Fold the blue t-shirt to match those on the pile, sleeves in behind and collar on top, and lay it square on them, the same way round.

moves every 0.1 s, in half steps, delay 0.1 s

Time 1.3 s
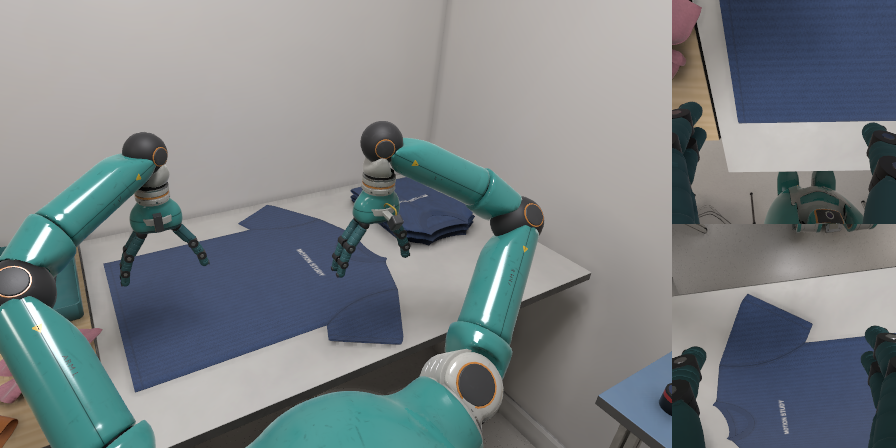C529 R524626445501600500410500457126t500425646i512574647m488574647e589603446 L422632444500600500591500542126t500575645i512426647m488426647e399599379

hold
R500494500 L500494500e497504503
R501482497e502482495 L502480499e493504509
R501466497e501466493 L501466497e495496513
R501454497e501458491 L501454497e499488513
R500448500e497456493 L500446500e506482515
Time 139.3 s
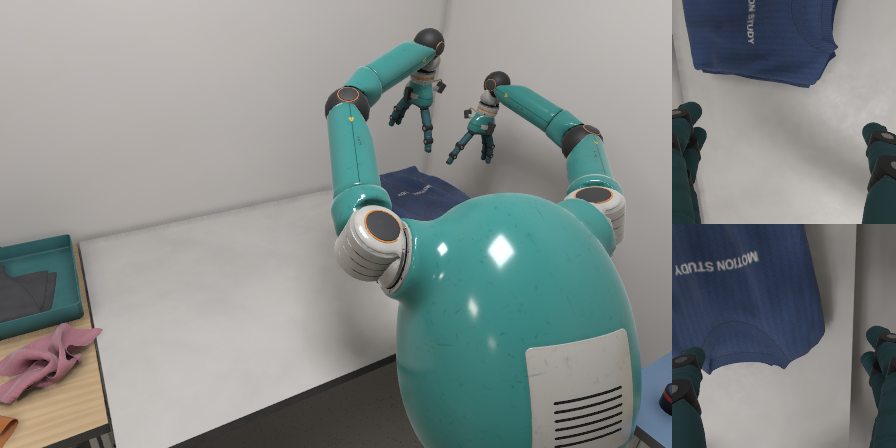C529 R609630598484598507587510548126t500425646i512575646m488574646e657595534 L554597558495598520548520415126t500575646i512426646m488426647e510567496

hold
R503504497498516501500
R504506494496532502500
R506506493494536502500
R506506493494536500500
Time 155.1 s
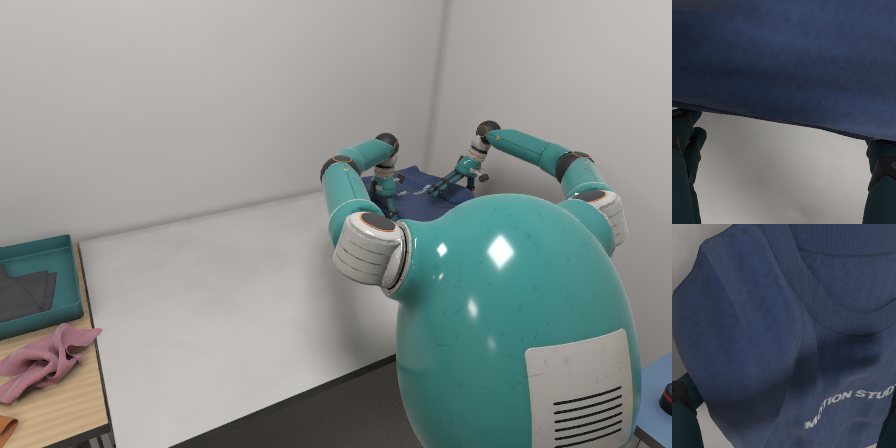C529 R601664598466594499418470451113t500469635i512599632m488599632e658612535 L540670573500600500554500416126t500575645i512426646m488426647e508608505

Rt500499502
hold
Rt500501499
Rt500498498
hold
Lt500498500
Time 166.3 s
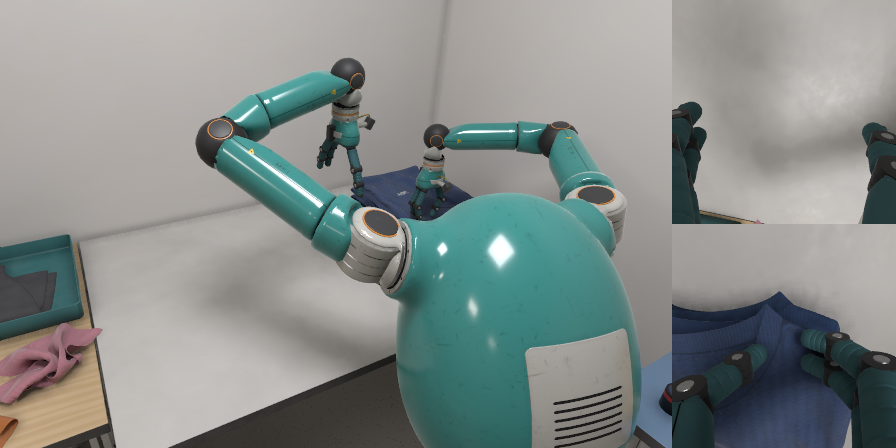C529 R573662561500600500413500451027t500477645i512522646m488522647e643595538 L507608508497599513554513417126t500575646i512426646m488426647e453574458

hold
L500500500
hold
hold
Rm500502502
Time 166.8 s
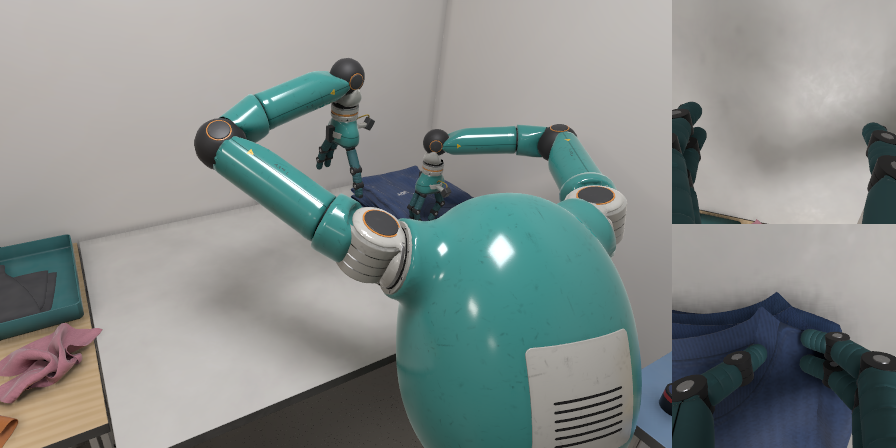C529 R573664561499600500413499451027t500477645i512522646m488521645e644596538 L507608508497599513554513417126t500575646i512426646m488426647e452574458

Rt500504500i500496500m500499501
Ri500495500m500497501
R503506501t500504500
R503504501t500504500i500495500m500497501
Rt500504500i500495500m500502501
R504504500t500504500i500495500
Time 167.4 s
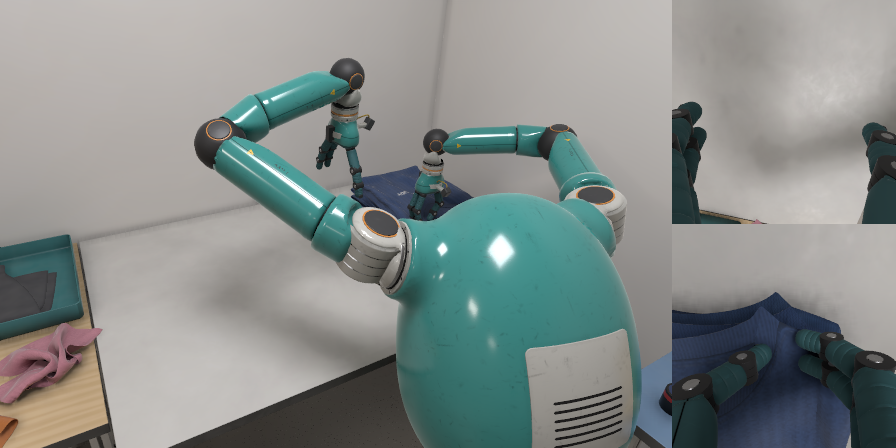C529 R573663561499600500413499451020t500482645i512517647m488519646e644596538 L507608508497599513554513417126t500575646i512426646m488426647e452574458

Rt500505500i500495500
R503504501i500495500
Rt500505500i500495500
Rt500505500i500495500
Rt500505500i500495500
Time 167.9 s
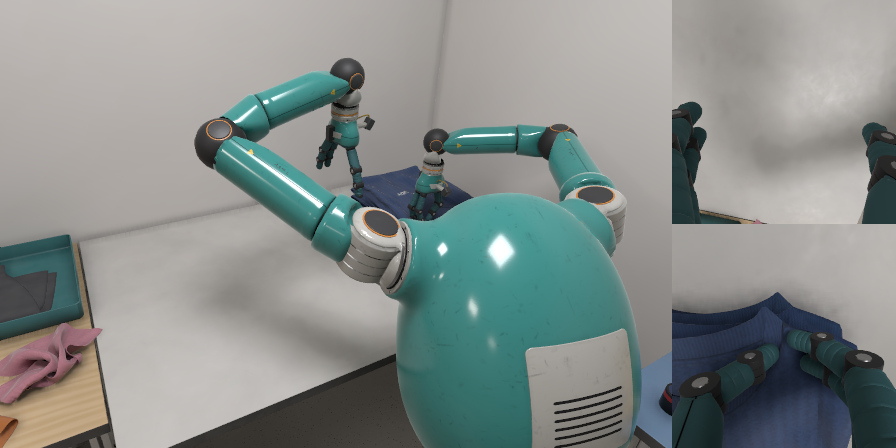C529 R573663561499600500413499451010t500488645i512509647m488521646e644596538 L507608508497599513554513417126t500575646i512426646m488426647e453574458

Rt500505500i500495500
Rt500505500i500494500
Rt500505500i500494500
R502502499t500506500
Rt500507497i500494497m500495499
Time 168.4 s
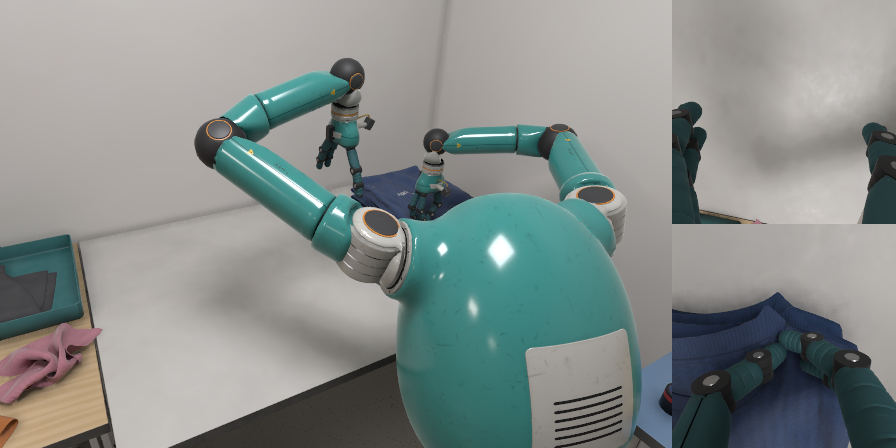C529 R573663561499600500413499451001t500494646i512503648m488521646e644596538 L507608508497599513554513417126t500575646i512426646m488426647e453574458

R500504500t500519489i500485492m500485496
Rt500528480i500476486m500476491
Rt500528480i500475485m500477491
hold
R502502499t500523483
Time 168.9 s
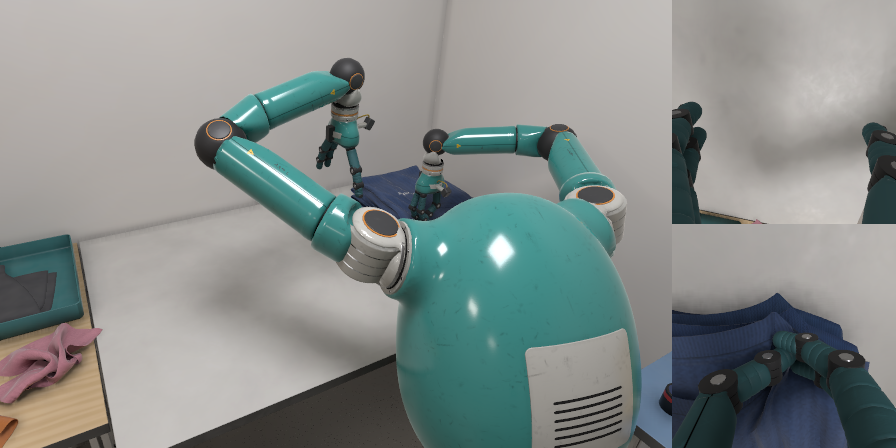C529 R573664561500600500413500451000t500502642i512498645m488513644e644596538 L507608508497599513554513417126t500575646i512426646m488426647e453574458

R500504500t500517487i500483489
Rt500516488i500484490
Rt500517488m500487494
hold
hold
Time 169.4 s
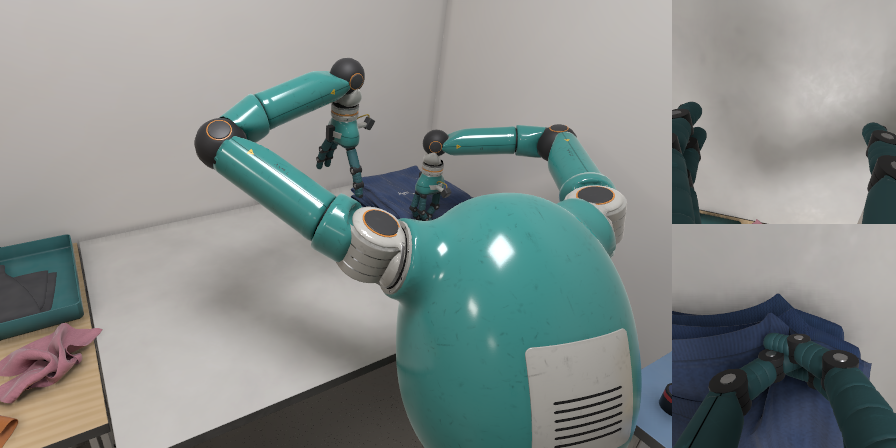C529 R574664561500600500413500451000t500510639i512493643m488506642e644596538 L507608508497599513554513417126t500575646i512426646m488426647e453574458

hold
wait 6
R500496500t500515488
R500490500
R500488500
R499492498
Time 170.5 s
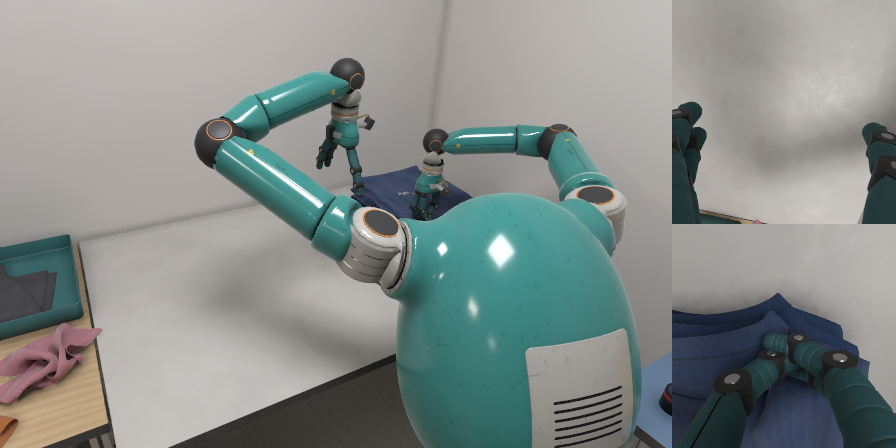C529 R573663561500600500413500451000t500511639i512492643m488506642e644595538 L507608508497599513554513417126t500575646i512426646m488426647e453574458

R497494497
R492494497
R491498495
R492500497
R495502498t500491503i500505502m500505503
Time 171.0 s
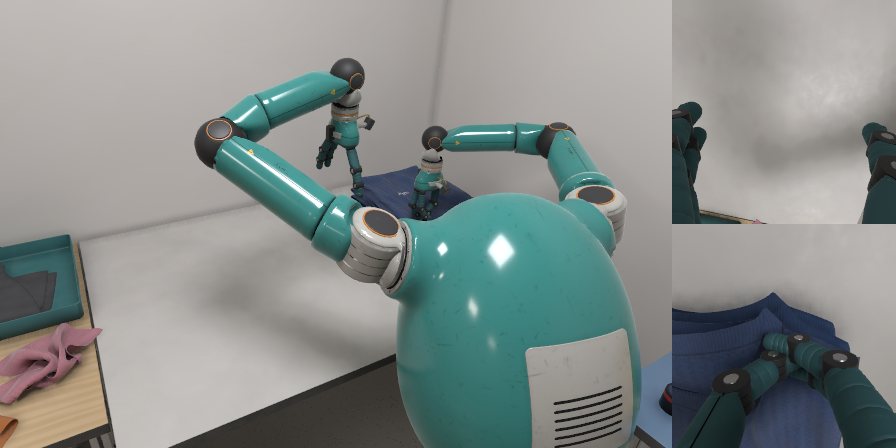C529 R572661560500600500413500451000t500511639i512492643m488506642e643595538 L507608508497599513554513417126t500575646i512426646m488426647e453574458

R497502497t500490503i500507502m500507503
Rt500489504i500508503m500508503
Rt500489505i500508503m500508503
Rt500488506i500509504m500509503
Rt500488505
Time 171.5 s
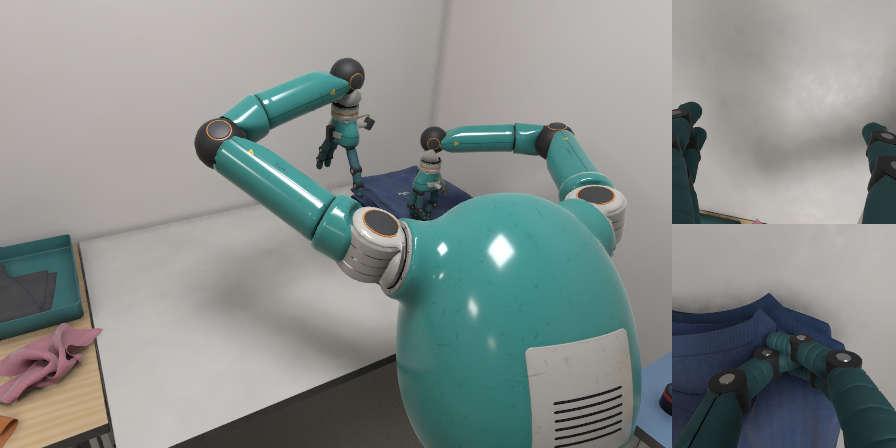C529 R571662559500600500413500451000t500507639i512495643m488509644e642595538 L507608508497599513554513417126t500575646i512426646m488426647e453574458

Rt500500501i500498500m500502500
Rt500510495i500490495m500491496
Rt500520487i500483490m500480490
Rt500519486i500484489
Rm500482491
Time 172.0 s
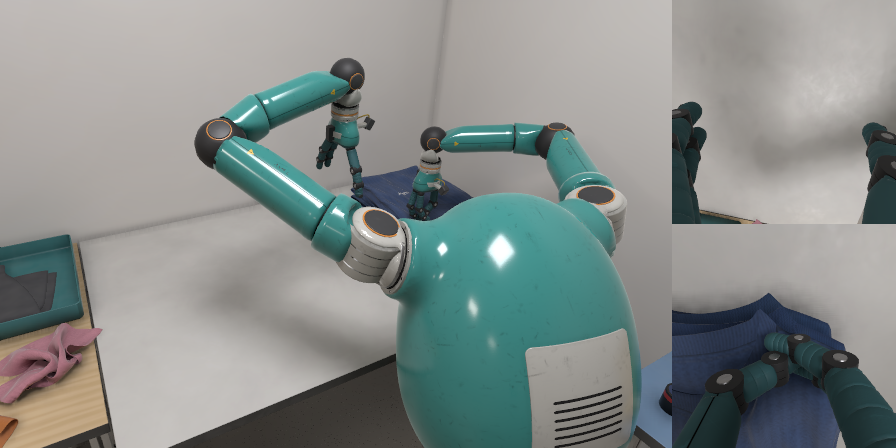C529 R571662559500600500413500451000t500510639i512492643m488510644e642595538 L507608508497599513554513417126t500575646i512426646m488426647e453574458

R500492500t500513491i500489493m500486494
R500470500t500483508i500518508m500510505
R502452499t500444514i500553511m500542507
R504446498t500419507i500572506m500560503
R504448500t500424503i500569504m500549499
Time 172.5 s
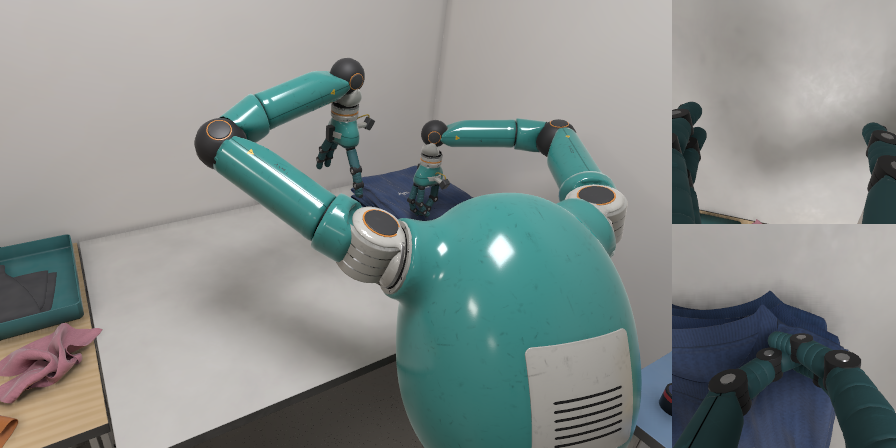C529 R571656559500600500413500451000t500503643i512498646m488521649e642592537 L507608508497599513554513417126t500575646i512426646m488426647e453574458

R504448500t500456492i500545493m500531494
R506448500
R506448500
R506448500502500499500
R508448499503500501500
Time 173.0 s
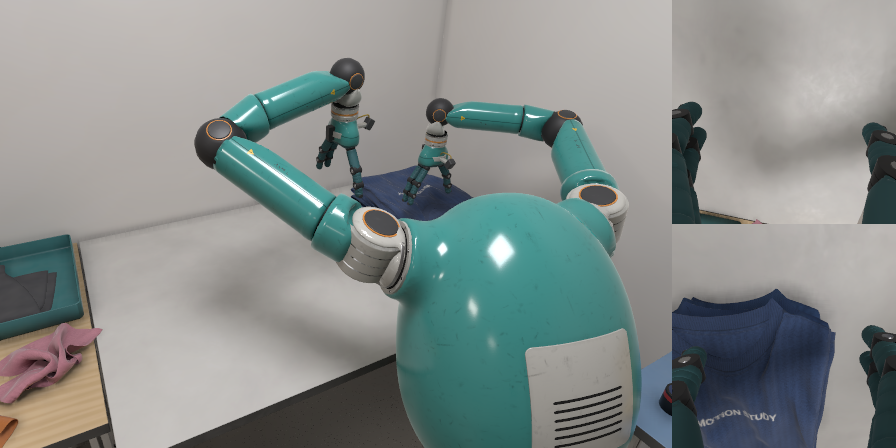C529 R573640559500600500413500451126t500425645i512573647m488574647e644584535 L507608508497599513554513417126t500575646i512426646m488426647e453574458

R510448498
R510448498
R513450499503500501500
R514450498
R514450498
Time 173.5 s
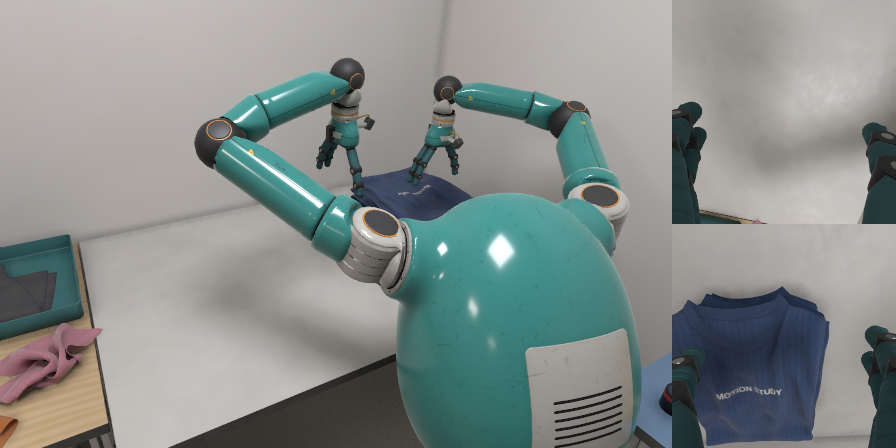C529 R576627559499600502413500451126t500424645i512574647m488574647e646580533 L507608508497599513554513417126t500575646i512426646m488426647e453574458

R514448498502500499500
R516450498503500501500
R516450498
R519450499
R519450499503500501500
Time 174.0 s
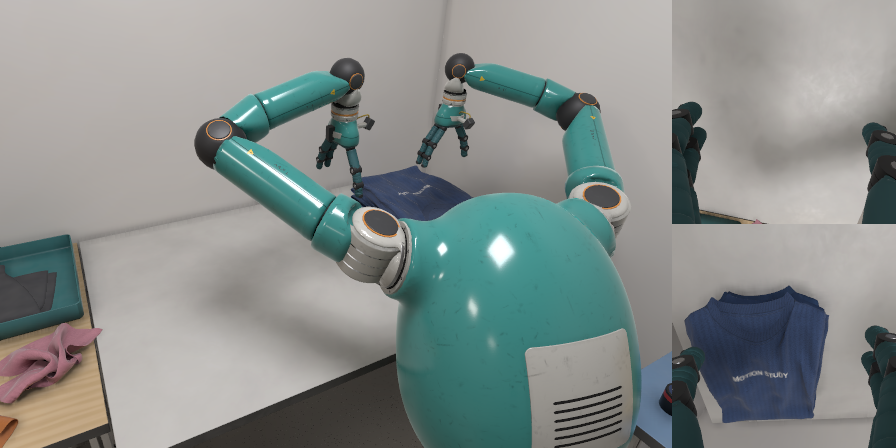C529 R581611558498600504413500451126t500424645i512574647m488574647e649573530 L507608508497599513554513417126t500575646i512426646m488426647e453574458

R516458498
R508478499
hold
hold
hold
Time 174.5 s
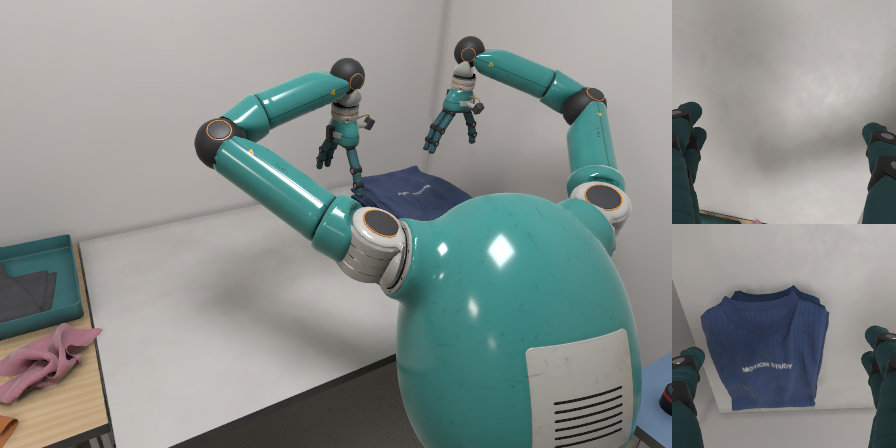C529 R583604558498600505413500451126t500424645i512574647m488574647e650571529 L507608508497599513554513417126t500575646i512426646m488426647e453574458

hold
hold
hold
hold
hold
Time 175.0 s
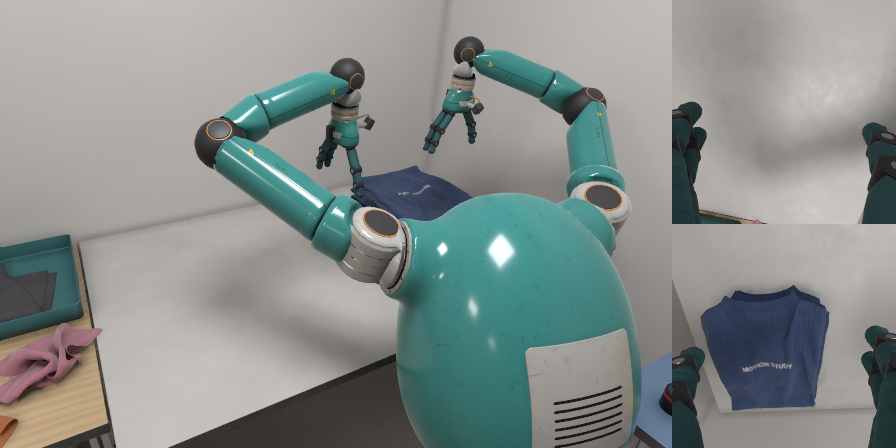C529 R583604558498600505413500451126t500424645i512574647m488574647e650571529 L507608508497599513554513417126t500575646i512426646m488426647e453574458

hold
hold
hold
hold
hold
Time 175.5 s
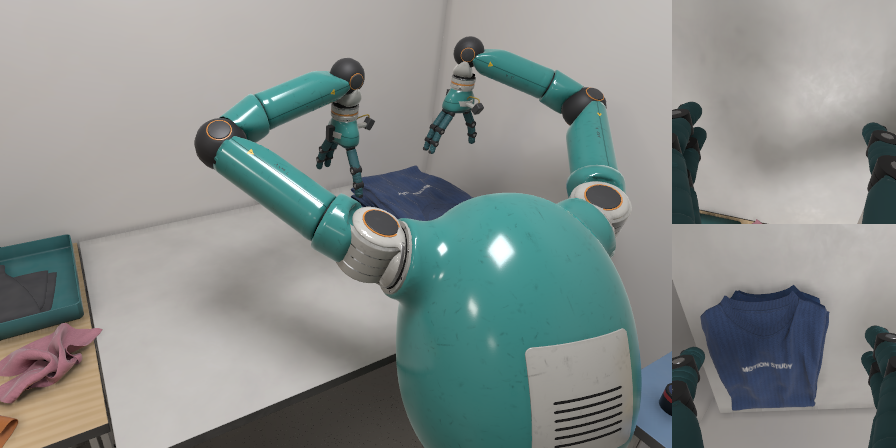C529 R583604558498600505413500451126t500424645i512574647m488574647e650571529 L507608508497599513554513417126t500575646i512426646m488426647e453574458

done
